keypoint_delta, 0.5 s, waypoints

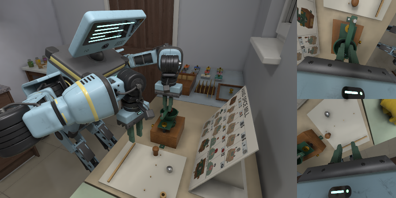R -56 395 456, 0 100 0, -63 0 -78, 29. L 78 402 651, -1 100 -2, -91 0 42, 13. Base. Camera 577, -1 48 88, 100 3 0

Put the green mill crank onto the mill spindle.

R500500500 L501500499484500507516500494
